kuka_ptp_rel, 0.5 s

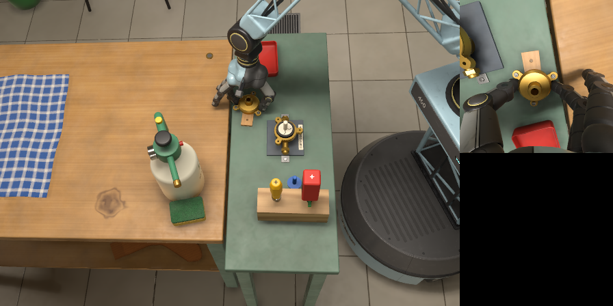R joints 30 37 -5 113 22 31 -16, 587 -306 31, 9 12 -99, 79 -61 0, 61, tips 0 -47 176, 30 96 176, 0 38 178, -30 103 173. Torso joints 468. Camera 786 477 1315, -6 -44 -89, -95 31 -9

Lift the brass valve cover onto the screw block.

PTP_REL {A1 0.13, A2 0.69, A3 0.17, A4 -0.30, A5 -0.04, A6 -0.23, A7 -0.34}
GRIP(46.6)
SET_thumb({thumb_x 0.0, thumb_y -2.4, thumb_z 0.0})
SET_middle({middle_x 0.0, middle_y 2.5, middle_z 0.2})
SET_ring({ring_x 0.0, ring_y -1.0, ring_z 1.5})
